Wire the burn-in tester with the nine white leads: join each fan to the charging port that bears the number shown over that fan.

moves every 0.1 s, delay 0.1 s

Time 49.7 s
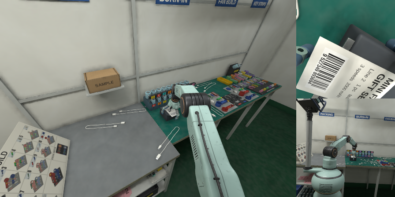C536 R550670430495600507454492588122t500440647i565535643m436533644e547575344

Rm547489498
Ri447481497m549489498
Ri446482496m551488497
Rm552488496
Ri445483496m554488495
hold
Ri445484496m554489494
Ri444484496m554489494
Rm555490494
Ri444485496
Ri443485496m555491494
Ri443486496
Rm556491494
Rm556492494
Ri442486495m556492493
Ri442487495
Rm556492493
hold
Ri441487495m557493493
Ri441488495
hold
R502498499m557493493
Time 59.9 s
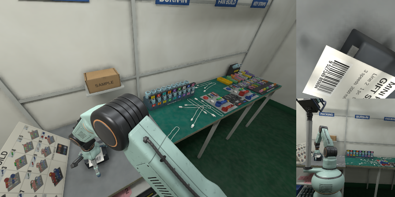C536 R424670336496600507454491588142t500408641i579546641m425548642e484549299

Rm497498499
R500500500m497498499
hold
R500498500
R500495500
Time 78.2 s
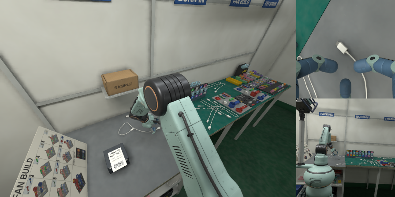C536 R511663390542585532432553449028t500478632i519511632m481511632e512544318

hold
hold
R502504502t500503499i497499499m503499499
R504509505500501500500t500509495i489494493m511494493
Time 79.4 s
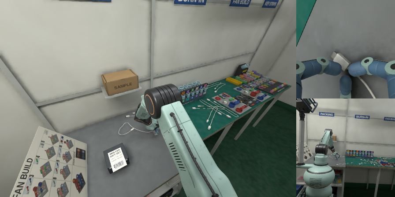C536 R518681398545585528428553455015t500484632i513508631m487508631e511558329

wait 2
Ri502502501
Rm499502501
Ri502503502
R501501501
R502499501
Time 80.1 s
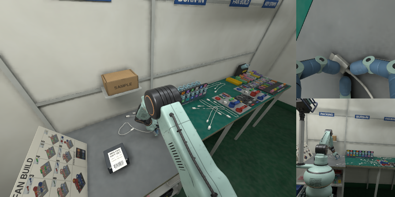C536 R518682398544585529428553455018t500482632i515508632m485508632e511560330

Ri503503502m498502501
R501502500m499501500
R500502500m500499500
hold
Rt500505500i497498501m504498500
Rm504498500
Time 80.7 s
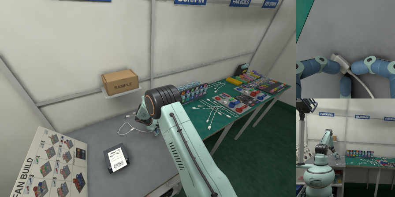C536 R518681398544585529428553455020t500482632i515509632m484509633e512559330

Ri496498500m505498500
Rt500504500i495497500m504497500
Rt500504500i495498500m504497500
Rt500504500i495498500m504497500
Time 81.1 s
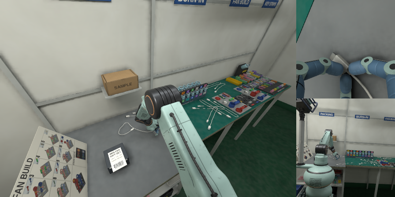C536 R519682398545585529428553455009t500488632i512506633m489506633e512559330

Rt500504501i495498500m505498500
Rt500500501i499500499m501500499
Rt500502498i495498496m505498496
Rt500502497i494497494m506497494
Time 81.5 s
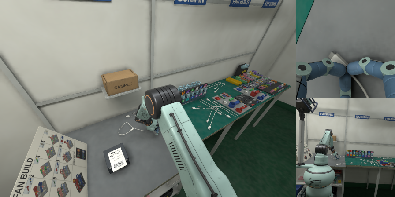C536 R519681398545585529428553455005t500491633i510505634m491505634e512559330

Ri494497496
R500500500t500502499i494497496
R500499500t500503499m506497496
Ri493497496m507497496
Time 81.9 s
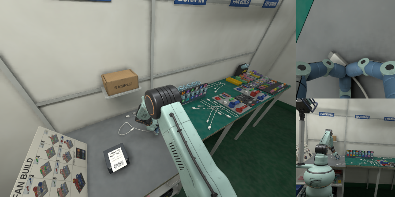C536 R519682398545585529428553455001t500492631i508504632m492504632e512560330

R498498499i493497495m508497495
R495495497t500504498i492496494m508496494
R492490495i491496494m509496494
R491485494m509496493
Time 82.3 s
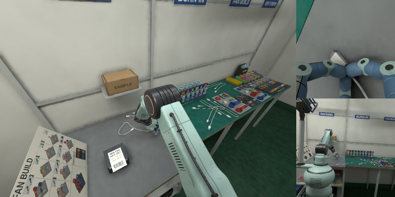C536 R517680397544585529428553455000t500493631i508504632m492504632e511559329

R492483494
R494486496t500504497i491495493
R496490498
R499496499
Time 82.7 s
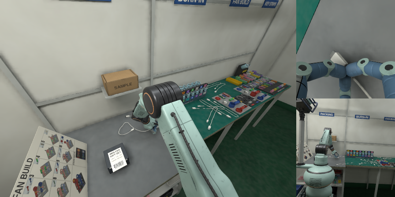C536 R514674395544585529428553455000t500493631i508504632m492504632e510554326

hold
hold
R502492502500499500500
R504483506501498500500
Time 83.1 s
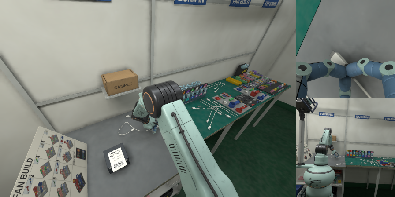C536 R514673395544585529429553454000t500493631i508504632m492504632e510553326

R511477515502496501500
R519474524504494501500
R527473532506491501500
R532474537507488501500
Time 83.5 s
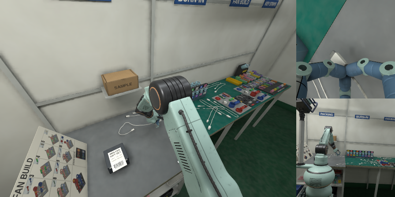C536 R520662403541584536431554452000t500493631i508504632m492504632e515548324

R536475538508486500500
R539475537508486499500
R542475534508484498500
R543474531507483498500
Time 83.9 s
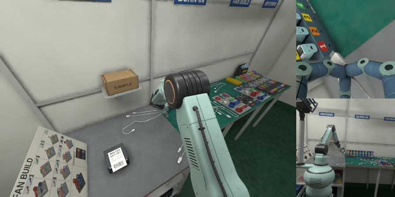C536 R536651420532579552442560445000t500493631i508504632m492504632e526543324

R546473525506482497500
R547472520506481496500
R548473513505481495500
R550473508504480494500
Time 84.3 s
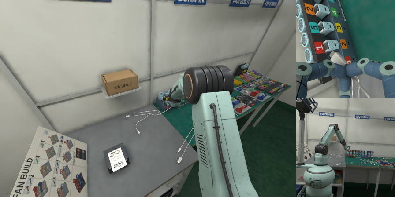C536 R555640430519573566462567437000t500493631i508504632m492504632e539539322

R548474500502480493500
R546477493500481493500
R545480487499482493500
R543483482498483493500
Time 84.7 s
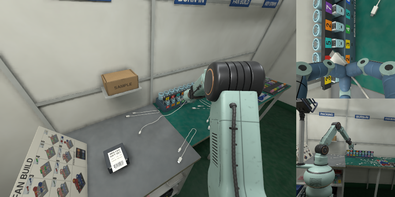C536 R576629429505570571489571431000t500493631i508504632m492504632e551534317

R541486481497484494500
R539490483496486495500
R533494492497491497500
R525497501498495498500
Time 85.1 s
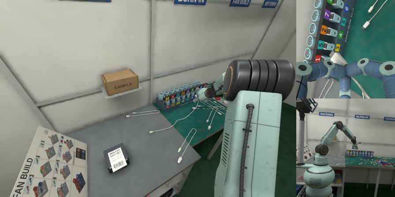C536 R593624422495573568510568428000t500493631i508504632m492504632e560531313

R516500509499497499500
R509503513
R500511515500497500500
R491517515500495500500
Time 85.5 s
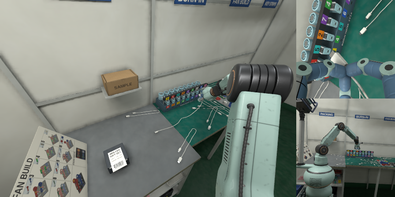C536 R599624425493574567514567427000t500493631i508504632m492504632e565535316

R480525513501493500500
R471531509502491501500
R466534506502491501500
R463535504501491500500
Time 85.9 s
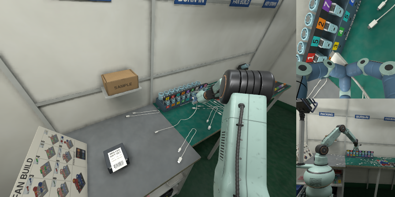C536 R589636430485573567522568430000t500493631i508504632m492504632e566541322

R462537502501491499500
R463537500502491499500
R464538498502491499500
R465538498501492498500
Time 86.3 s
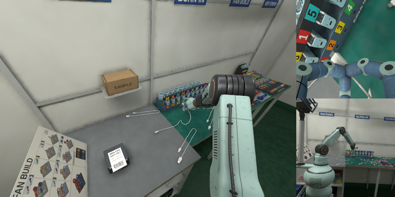C536 R573652431477572566532570435000t500493631i508504632m492504632e563548328

R466538501501493498500
R469536505501494498500
R474532510501496498500
R480524513500497499500
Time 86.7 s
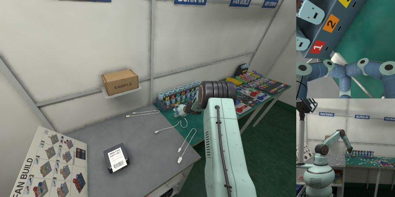C536 R559668432473572564540569440000t500493631i508504632m492504632e558557335

R487516512
R492510510
hold
R499500502
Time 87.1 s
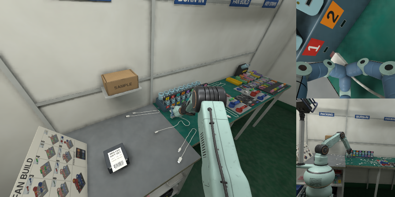C536 R553675437472572564542569441000t500493631i508504632m492504632e556565340

hold
R500500500
hold
hold
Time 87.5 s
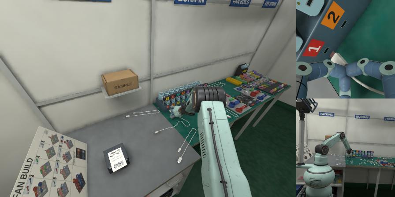C536 R553674437472572564542569441000t500493631i508504632m492504632e555565340

hold
R497499503501500500500
R493499505501500501500
R493501506
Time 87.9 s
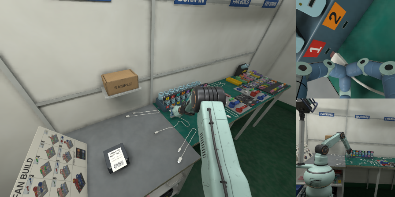C536 R552674438472571564541570441000t500493631i508504632m492504632e555565340

R495502505
R497501502
hold
hold
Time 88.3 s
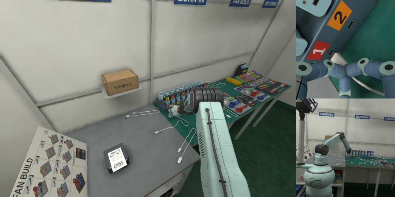C536 R550675439471571564541570441000t500493631i508504632m492504632e554566341

hold
hold
hold
hold
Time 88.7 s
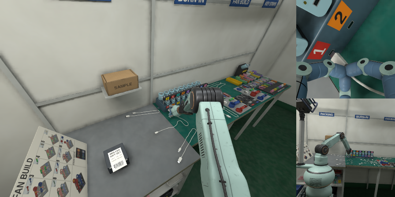C536 R550675439471571564541570441000t500493631i508504632m492504632e554566341

R499501501
R498502502
R498502502
R498502502
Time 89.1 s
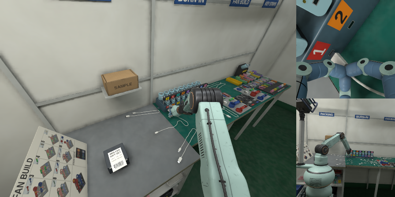C536 R550675440471571564541570441000t500493631i508504632m492504632e554567341

R498501502
R498500502
R498500503
R498500504
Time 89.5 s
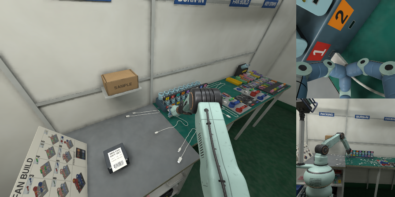C536 R549675440471571564541570441000t500493630i508504632m492504632e554567341

hold
R498500504
hold
hold
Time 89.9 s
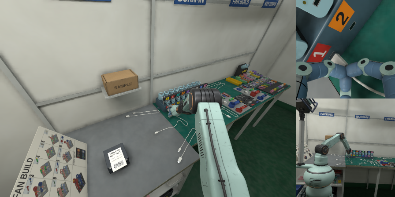C536 R549675441471571564541570441000t500494630i508504632m492505632e553568342

hold
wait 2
R496500504t500507496i487493490m513492490
R495500506500501500500i486492489m514492489
R495500507t500507495
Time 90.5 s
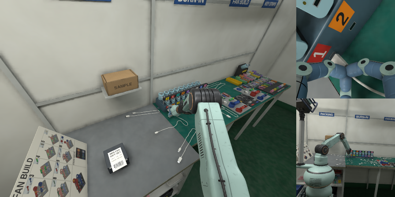C536 R549675441471571564541570441000t500494630i508505632m492505632e553568342

R495500508
R494500509
R493500509
R493501508
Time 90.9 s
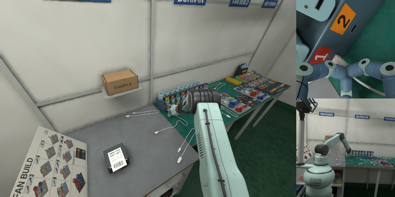C536 R548675443472571564540570440000t500495630i508505632m492506632e553569342

R493500509
R494501510
R495501509
R496501506
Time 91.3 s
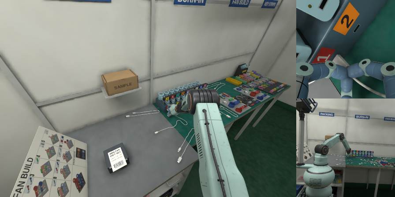C536 R548675444472572564540569440001t500496629i508507631m492507632e552569343

R498501504
R499501502
R500501500
R500501499
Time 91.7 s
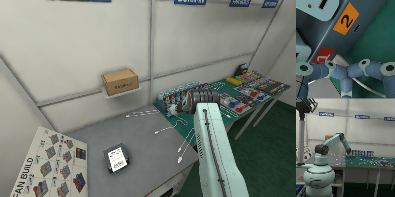C536 R548675443472571564540569440000t500495629i508506632m492506632e553569342

R500501498
hold
hold
hold
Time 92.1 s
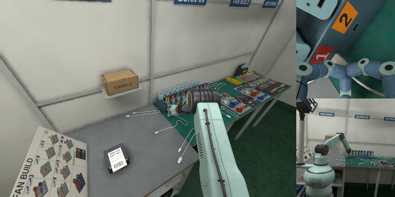C536 R548675442472571565540570441000t500494630i508504632m492504633e553568342

R500500500
Rt500506496i488493490m513493490
R500500500501500501500t500500499i495498495m505497495
R500500499503500502500t500493502i503502499m497502499
R500500499504499503500t500490502i506504500m493504500
R500500499505499504500i507505501m492505501
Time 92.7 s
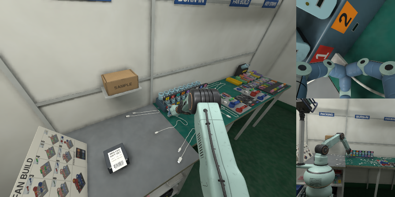C536 R548675442471569566539571442001t500492630i508504632m492504632e553568342

R501501498507499504500m495504501
R502500497508499504500t500493500i507505500m493504500
R503499496507499504500i505503500m495503500
R503498494505499503500
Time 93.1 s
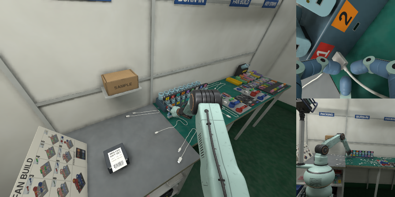C536 R549675441466561572536579450019t500483632i515509633m485509632e555570342

R504496492504500502500
R505495491
R505494491
R504495493
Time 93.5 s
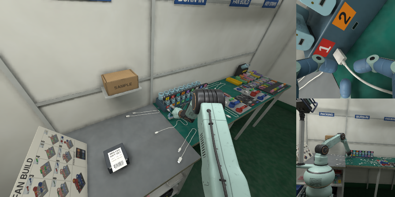C536 R550673438465555575534583455028t500478632i519511633m481511633e557568341

hold
hold
hold
R502493496499501501500
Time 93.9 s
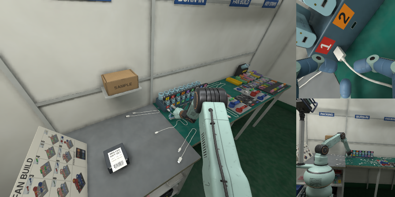C536 R551672436465556575534583455028t500478632i519511633m481511633e558566340

R504487491498503502500
R504484486494508505500
R504485484490514508500
R504489482487521510500
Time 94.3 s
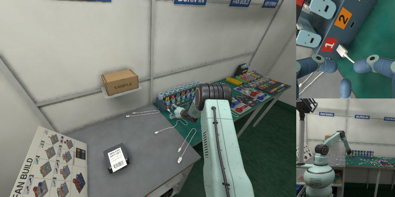C536 R553667432468558575525581447028t500478632i519511633m481511633e557561338

R503493480485526512500
R502496478484528513500
R503498478485530514500
R503499478486531514500
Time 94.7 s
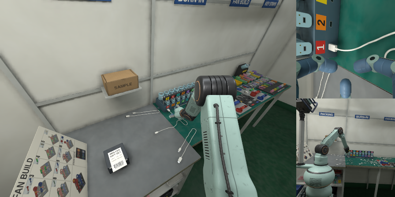C536 R555664423484570570485568428028t500478632i519511633m481511633e552550331

R503499477487532513500
R502499476488533513500
R502500475489533513500
R502500476490533513500
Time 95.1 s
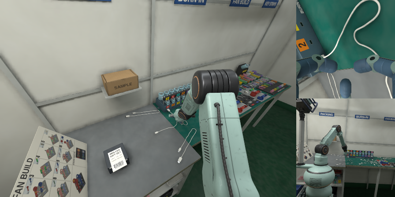C536 R557664412500580560439547437028t500478632i519511633m481511633e547543326

R502500476490534513500
R502499477491534512500
R501499477492534512500
R501500478493535512500
